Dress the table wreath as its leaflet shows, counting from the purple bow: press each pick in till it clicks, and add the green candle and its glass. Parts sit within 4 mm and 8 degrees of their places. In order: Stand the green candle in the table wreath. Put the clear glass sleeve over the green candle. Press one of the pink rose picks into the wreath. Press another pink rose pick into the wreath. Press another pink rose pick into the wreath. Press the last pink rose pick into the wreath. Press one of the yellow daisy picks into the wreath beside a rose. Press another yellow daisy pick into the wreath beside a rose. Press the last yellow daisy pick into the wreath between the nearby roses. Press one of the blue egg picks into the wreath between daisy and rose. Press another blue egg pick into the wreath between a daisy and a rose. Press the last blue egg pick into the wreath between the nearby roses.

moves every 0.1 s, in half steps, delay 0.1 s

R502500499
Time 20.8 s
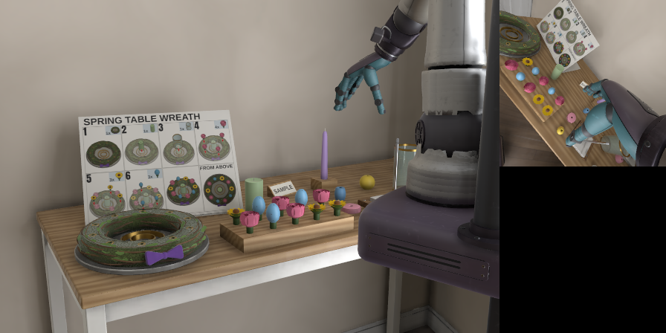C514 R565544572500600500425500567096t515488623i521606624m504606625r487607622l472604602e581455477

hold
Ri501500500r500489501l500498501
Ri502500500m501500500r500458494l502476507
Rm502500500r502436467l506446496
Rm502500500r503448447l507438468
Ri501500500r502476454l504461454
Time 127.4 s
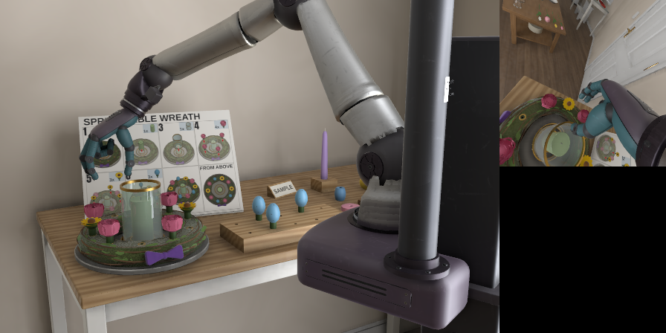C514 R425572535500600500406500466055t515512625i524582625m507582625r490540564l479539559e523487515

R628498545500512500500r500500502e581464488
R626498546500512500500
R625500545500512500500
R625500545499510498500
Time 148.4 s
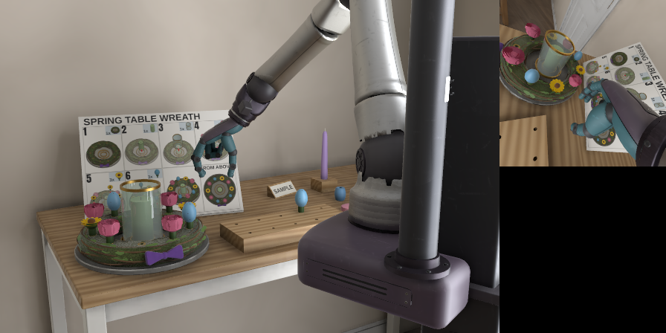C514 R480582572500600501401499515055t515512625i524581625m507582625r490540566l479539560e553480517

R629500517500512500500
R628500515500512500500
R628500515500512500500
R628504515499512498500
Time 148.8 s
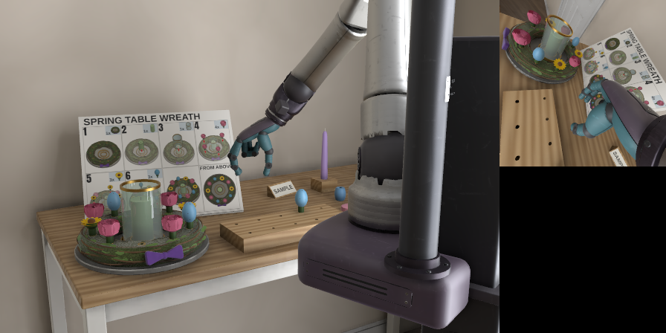C514 R503582575499600500402499522055t515512625i524581625m507582625r490540566l479539560e564477512

R628508515499512498500
R622514514500510500500
R608520512500510500500
R573530508e522510509
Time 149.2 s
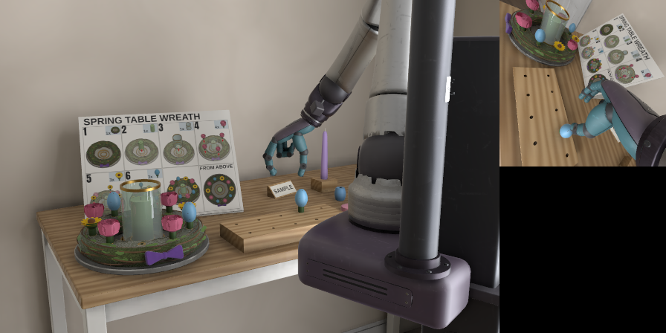C514 R524584578500600500404499529055t515512625i524581625m507582625r490540566l479539560e571476508

R540534503
R513526501
hold
hold
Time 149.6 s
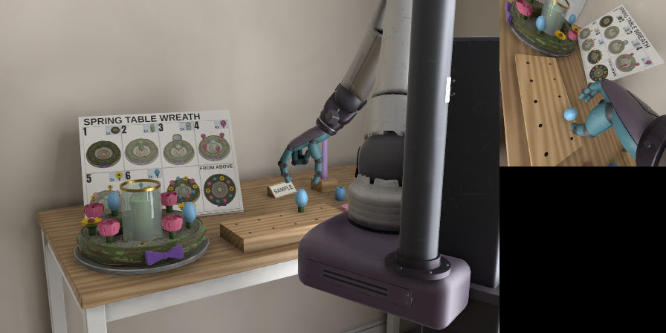C514 R531589579500600500405500531055t515512625i524581625m507582625r490540566l479539560e574478510

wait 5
R499500498
hold
hold
R499518498t500505500i499495500m500495500
R499538498
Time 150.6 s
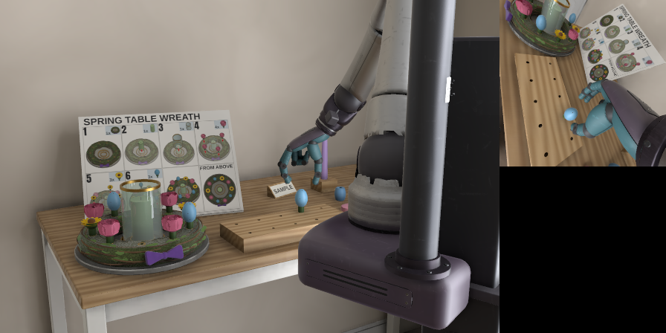C514 R531589579500600500405500531055t515512625i524581625m507582625r490540566l479539560e574478511

R498552497i500495500m500495500
R499550498t500504500i500495500m500495500
R499534498t500505500i500495500m500495500
Ri500495500m500495500
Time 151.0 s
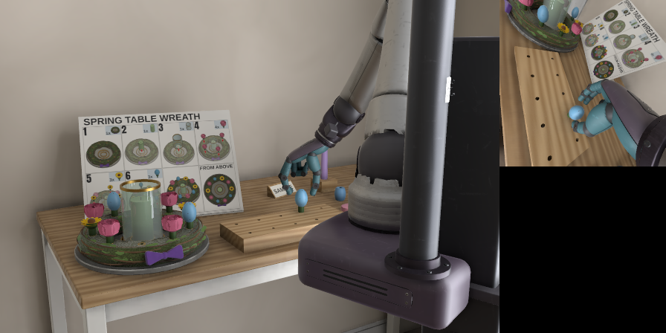C514 R531598579500600500405500531042t515518625i524574625m507575625r490540566l479539560e576481516

Rt500505500i500495500m500495500
Rt500505500i500495500m500495500
Rt500506500i500495500m500495500
Rt500506500i500495500m500494500
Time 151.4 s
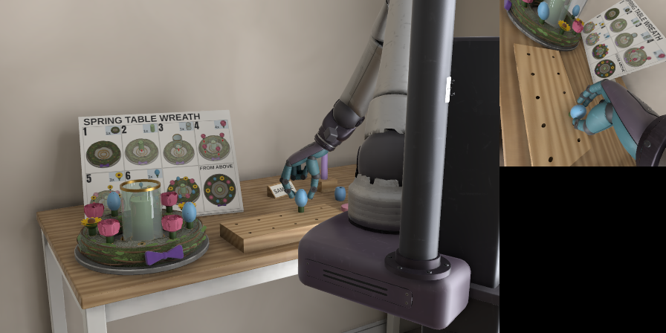C514 R531599579500600500405500531030t515524625i524568625m507569626r490540566l479539560e577482517

Rt500506500i500495500m500494500
Rt500503499i500499499m500499499
Rt500509497i499497499m499497498r500500499l500500499
Rt501516495i499494498m499494497r500500497l500500497
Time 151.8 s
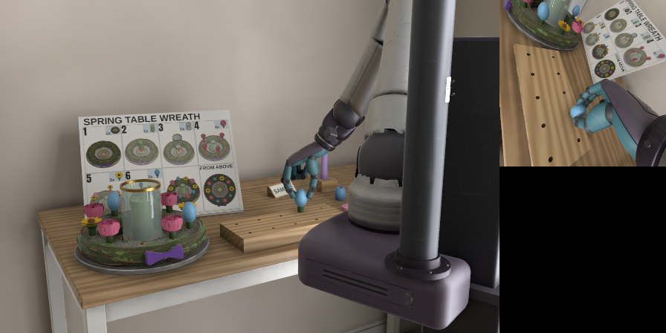C514 R531599579500600500405500531026t515525625i524566625m507566626r490540566l479539560e577482517

Rt502519495i499492498m499492497l501500497
Ri499491498m500491497r500500497
Rr500500497l501501498
R500496497t501516495l500500498
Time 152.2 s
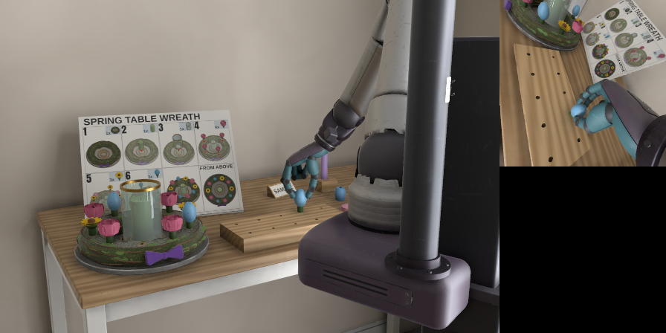C514 R531599579500600500405500531023t515528624i524566625m506566625r491540563l479539557e577482517

R500484497t501514496i499492498m500492497r500500497l500500498
R500470497r500500497l500500498
R502456499i499493498l500501498
R502448499r500501497l500501498
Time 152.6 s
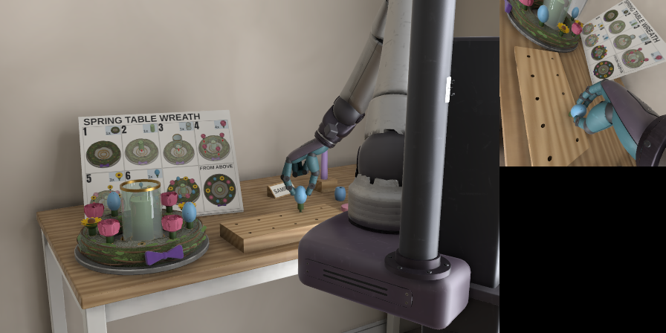C514 R531596579500600500405500531023t515528624i524565625m506566625r491540559l479540554e576481516

R498430497
R491414492r499501498l500501498
R476398481500498500500
R457394469500496500500
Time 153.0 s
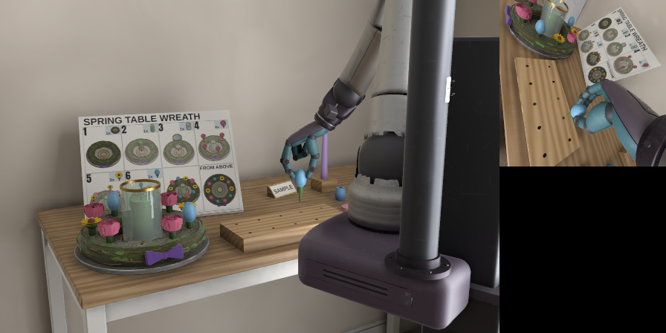C514 R530584578500600500405500531023t515528624i524565625m506566625r490541557l479541552e573477508

R436404453500486500500r500502499
R417422442500476500500
R405444431498468501500
R397462427498464501500
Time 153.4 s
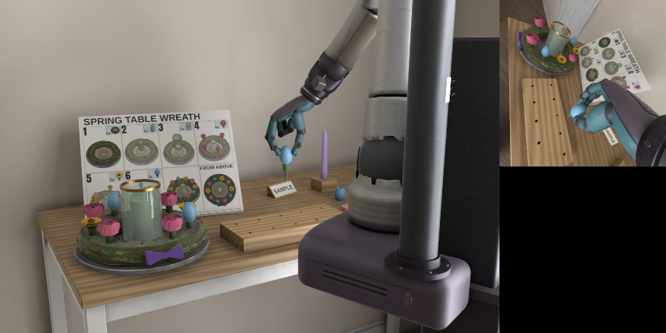C514 R519568570500600501402500522023t515528624i524565625m506566625r490543556l478542551e567471496

R394478424500464500500
R394490424500464500500
R394496424500464500500
R392498423498464501500
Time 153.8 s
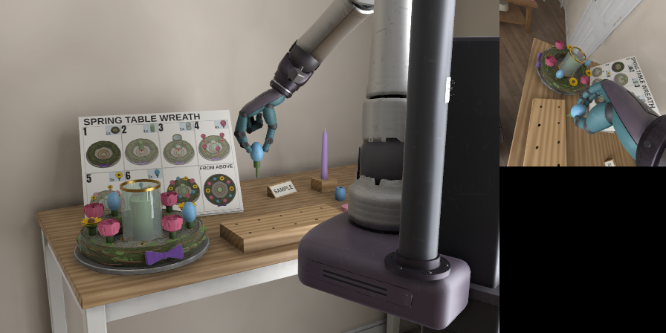C514 R500564557500600500400500500023t515528624i524565625m506566625r490543556l478542551e563470492

R392498423498464501500
R392498423500464500500
R393500422501464502500
R393500422501464502500
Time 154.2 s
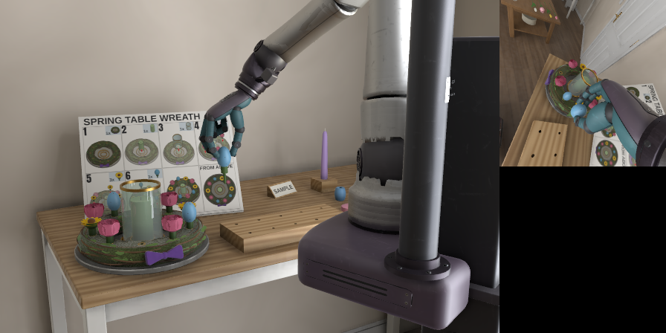C514 R481564544500600500402500479023t515528624i524565625m506566625r490543556l478542551e559470495

R394500424498464501500
R393502425500464500500
R393510425500466500500
R394520424501466502500
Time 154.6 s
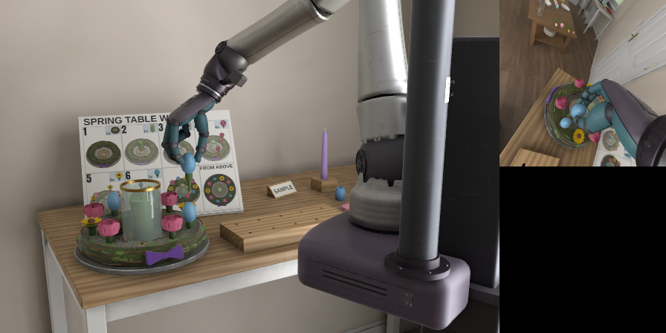C514 R463565531501600500409501458023t515528624i524565625m506566625r490543556l478542551e553473503

R399536427500466503500
R409552433500468503500
R426572447498476501500t502516496i498491498
R449586461t502517495i498491497m499491497
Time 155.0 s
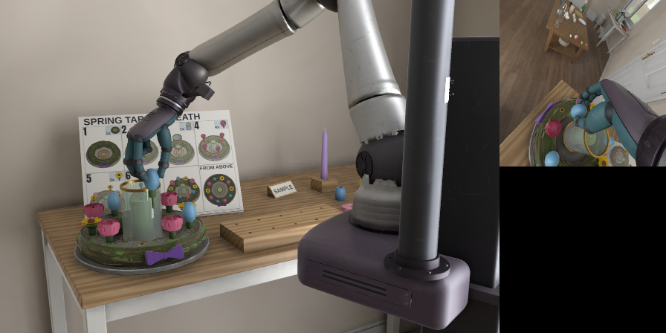C514 R445572519500600500419500441023t515528624i524565625m506566625r490543556l478542551e542479513

R473580477
R490560490501500502500
R500534497
Rt501512497i500494498m500494498
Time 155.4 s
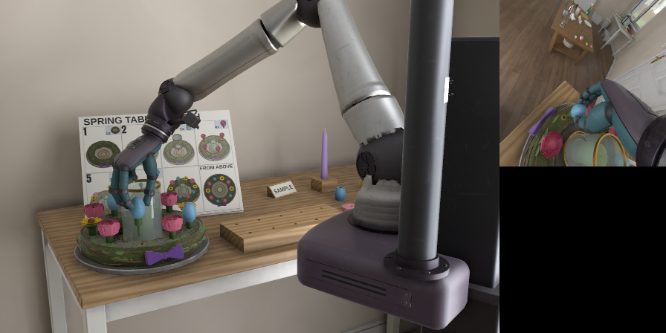C514 R440584515500600500421500438023t515528624i523565625m506566625r490543556l478542551e533486520

hold
hold
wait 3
R504498502
hold
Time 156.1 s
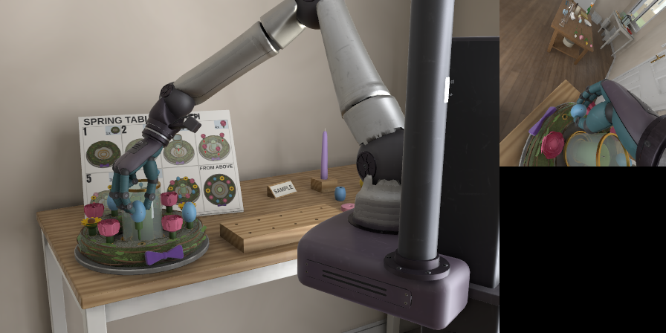C514 R440586515500600500421500439023t515527624i524565625m506566625r490543556l478542551e533486520

hold
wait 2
R504500499t502519494i498490497m500491496
R507504500t502525492i498487496m500488495
R507514500t503525491
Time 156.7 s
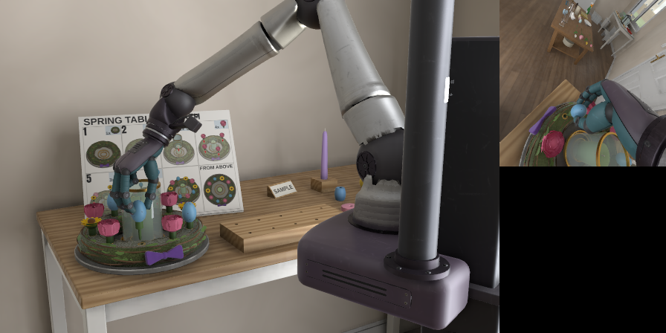C514 R440586516500600500421500439023t515528624i524565625m506566625r490543556l478542551e533486520

R504522499t503526491i498487496m500487495
R503532500
R502536499
R502540499
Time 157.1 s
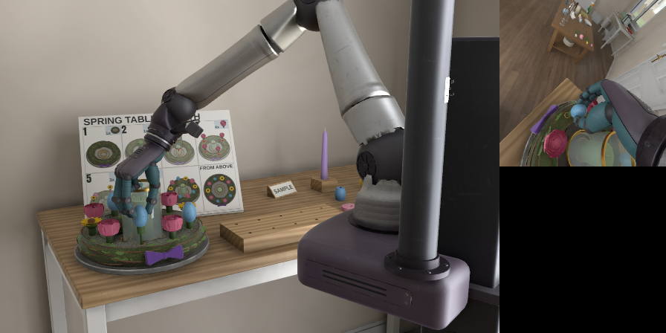C514 R441589516500600500421500439022t515528624i524564625m506566625r490543556l478542551e532488522

R502540499
R503536500
R503530500
R503532500t503530489i498486496m499486494
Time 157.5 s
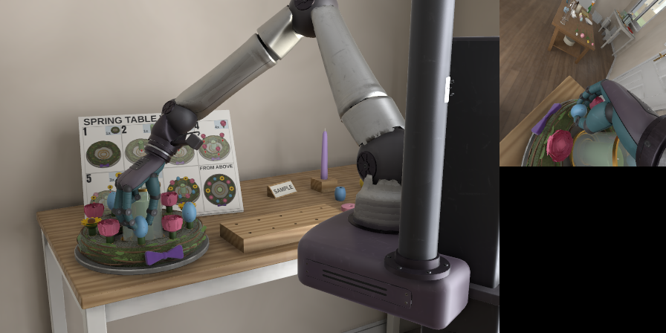C514 R440594516499600500421500439022t515528624i524564625m507566625r490543556l478542551e530490525

Rt504533486i498485495m499484493
Rt504537484i498483494m499483493
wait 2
R503512500
R503500500
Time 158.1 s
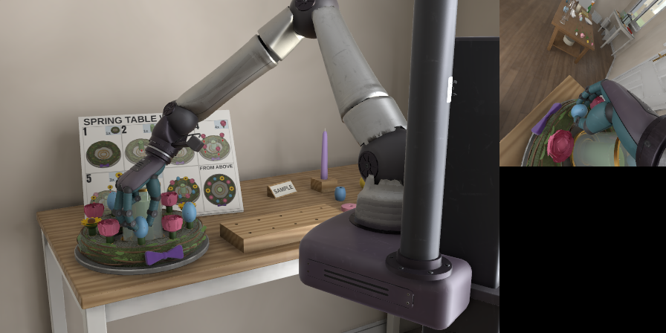C514 R440595516499600500421499439022t515528624i525563624m506565625r490543556l478542551e530491525

R503494500
R503490500
hold
hold
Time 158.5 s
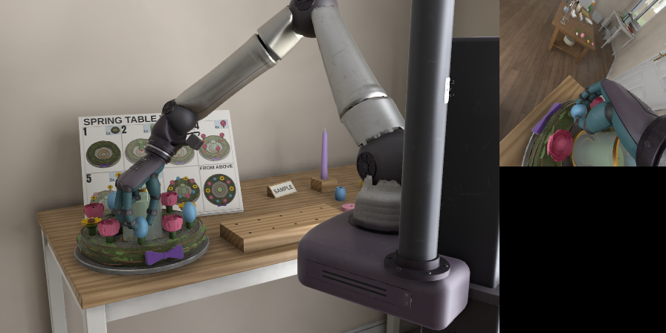C514 R441594516500600500421500439021t515528624i525563625m506566625r490543556l478542551e531490524

hold
R502494499t502519494i498491497m500491496
R502498499t500499500i500499500m500499500
Rt500498500i500502500m500502500
R503496500t500496500i500504500m500505500
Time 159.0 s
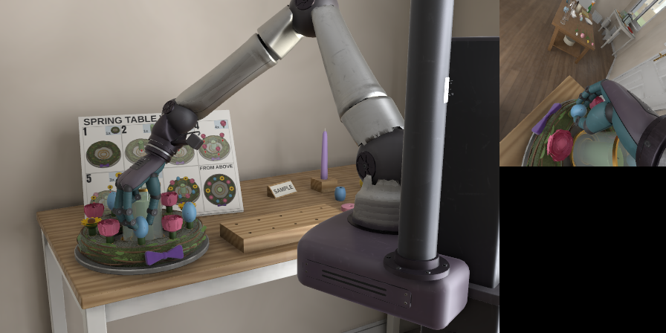C514 R441594516500600500421500439024t515526624i525564625m506566625r490543556l478542551e531490524

R503480500t500491500i500511500m500511500r500499502l500499501
R503460500t500478499i499522500m500521500r500497503l500499504
R502430499t500471500i499529501m500528500r500498506l500499503
R503406500t500478500i499522500m500521500r500499504l501499506
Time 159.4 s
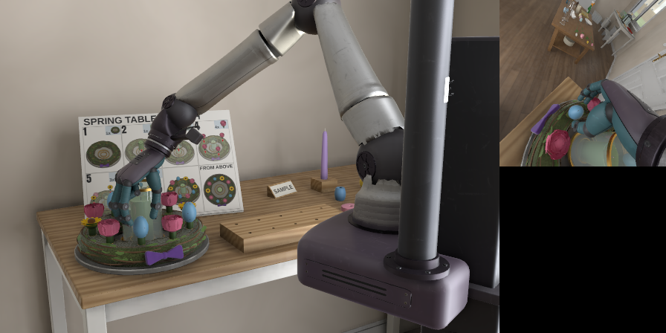C514 R441590516500600500421500439054t515512624i525580625m506582626r490541558l478540553e532489523

R503388500r500500503
R506380498r500500502
R515378494r500500502l500500502
R529382489t500501500r500500502
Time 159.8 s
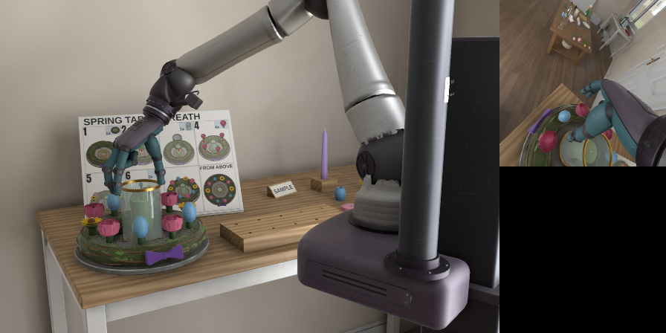C514 R441571516500600500421500439088t515495624i524597625m506598626r490540563l479540558e537482516

R553396478r500500502
R576416469r500500502
R596446459r500500502
R606470455l500499500
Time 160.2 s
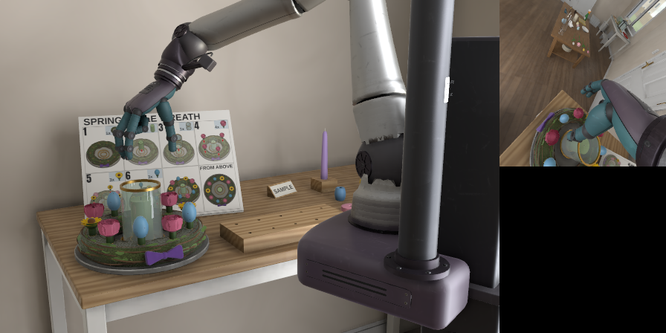C514 R450554512499600500421500439087t515496624i524597625m506598626r490540565l479540559e546474504

R607488453
R601496458
R580500466
R558500477
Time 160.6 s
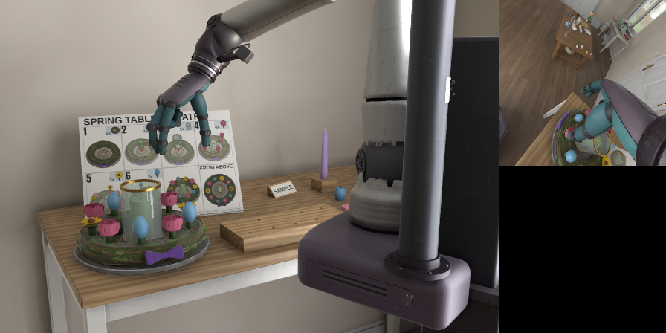C514 R468552504499600500421500439087t515496624i524597625m506598626r490540566l478539559e556468483

R532500489
R515500497
hold
hold
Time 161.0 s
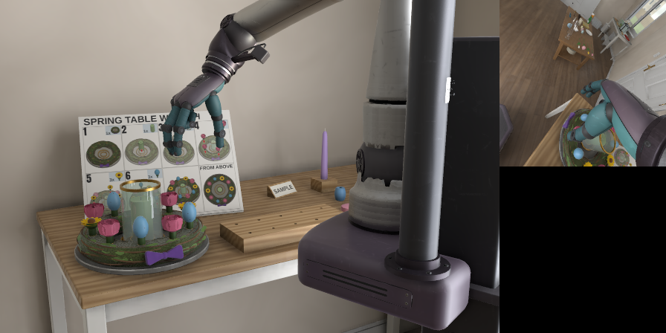C514 R473552502500600500421500439087t515496624i524597625m506598626r490540566l478539559e558467473

hold
hold
hold
hold
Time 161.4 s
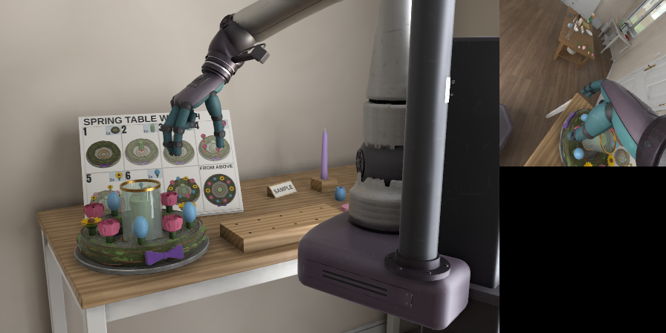C514 R473552502500600500421500439087t515496624i524597625m506598626r490540566l478539559e558467473

hold
hold
hold
hold
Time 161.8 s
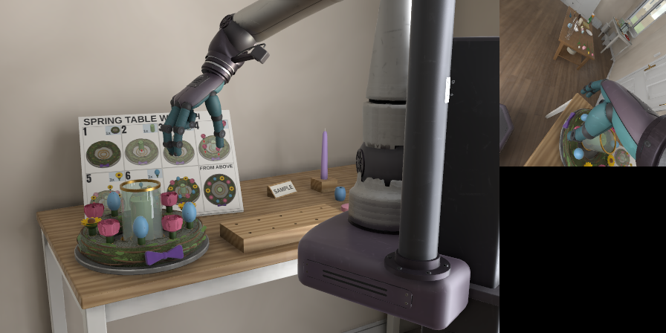C514 R473552502500600500421500439087t515496624i524597625m506598626r490540566l478539559e558467473

done
